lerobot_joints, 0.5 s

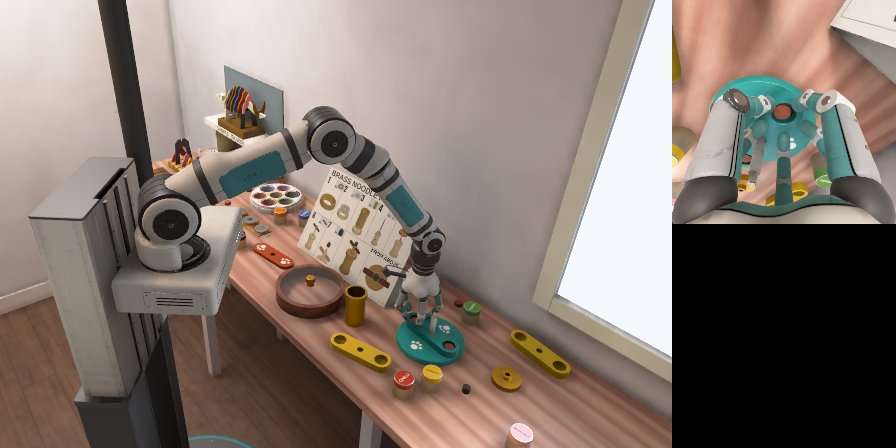R joints -19 62 81 1 37 -1, 636 203 57, 0 1 -100, 94 34 0, 42, tips 0 -29 147, 27 -9 146, 17 23 147, -17 23 147, -27 -9 147. Torso joints 860. Base. Camera 393 -891 1004, 1 85 -52, 100 1 4
{"j1.pos": -19.2, "j2.pos": 62.0, "j3.pos": 80.6, "j4.pos": 0.5, "j5.pos": 37.0, "j6.pos": -1.0, "grip.pos": 26, "thumb_x.pos": 0.0, "thumb_y.pos": -29.3, "thumb_z.pos": 146.8, "index_x.pos": 27.3, "index_y.pos": -9.0, "index_z.pos": 146.2, "middle_x.pos": 17.1, "middle_y.pos": 22.9, "middle_z.pos": 146.6, "ring_x.pos": -17.1, "ring_y.pos": 23.2, "ring_z.pos": 146.7, "little_x.pos": -27.2, "little_y.pos": -9.2, "little_z.pos": 146.7, "t1.pos": 860.2, "forward.pos": 0.0, "left.pos": 0.0, "turn_left.pos": 0.0}

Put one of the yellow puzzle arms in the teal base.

{"j1.pos": -19.3, "j2.pos": 61.4, "j3.pos": 80.6, "j4.pos": 0.0, "j5.pos": 38.1, "j6.pos": -0.5, "grip.pos": 27, "thumb_x.pos": 0.0, "thumb_y.pos": -29.9, "thumb_z.pos": 146.8, "index_x.pos": 28.3, "index_y.pos": -9.5, "index_z.pos": 146.2, "middle_x.pos": 17.7, "middle_y.pos": 23.8, "middle_z.pos": 146.6, "ring_x.pos": -17.3, "ring_y.pos": 23.2, "ring_z.pos": 146.8, "little_x.pos": -27.4, "little_y.pos": -9.0, "little_z.pos": 146.7, "t1.pos": 860.2, "forward.pos": 0.0, "left.pos": 0.0, "turn_left.pos": 0.0}
